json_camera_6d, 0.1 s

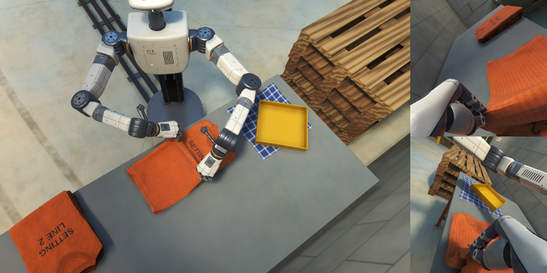R -147 -19 1185, 12 30 95, 96 -28 -4, 0, tips 16 42 124, 23 50 126, 8 52 127, -13 47 122, -27 49 109. L -9 157 1110, -8 44 89, 65 -66 38, 1, tips 15 -36 126, 22 -52 126, 4 -52 126, -13 -47 121, -27 -49 109. Base. Camera 2006, 2 -40 -91
{"right": {"position": [-0.147, -0.019, 1.185], "rotation": [-0.257, -0.910, 0.325, 0.958, -0.283, -0.036], "gripper": 0.000, "thumb": [0.016, 0.042, 0.124], "index": [0.023, 0.050, 0.126], "middle": [0.008, 0.052, 0.127], "ring": [-0.013, 0.047, 0.122], "little": [-0.027, 0.049, 0.109]}, "left": {"position": [-0.009, 0.157, 1.110], "rotation": [-0.760, -0.608, 0.231, 0.645, -0.660, 0.385], "gripper": 0.001, "thumb": [0.015, -0.036, 0.126], "index": [0.022, -0.052, 0.126], "middle": [0.004, -0.052, 0.126], "ring": [-0.013, -0.047, 0.121], "little": [-0.027, -0.049, 0.109]}, "base": [0.000, 0.000, 0.000]}

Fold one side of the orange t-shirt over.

{"right": {"position": [-0.143, -0.024, 1.182], "rotation": [-0.257, -0.912, 0.319, 0.958, -0.284, -0.042], "gripper": 0.000, "thumb": [0.020, 0.076, 0.105], "index": [0.018, 0.029, 0.115], "middle": [0.004, 0.039, 0.120], "ring": [-0.012, 0.048, 0.121], "little": [-0.027, 0.049, 0.109]}, "left": {"position": [-0.005, 0.153, 1.107], "rotation": [-0.759, -0.608, 0.232, 0.645, -0.660, 0.385], "gripper": 0.000, "thumb": [0.019, -0.078, 0.105], "index": [0.019, -0.030, 0.116], "middle": [0.005, -0.042, 0.121], "ring": [-0.013, -0.047, 0.121], "little": [-0.027, -0.049, 0.109]}, "base": [0.000, 0.000, 0.000]}
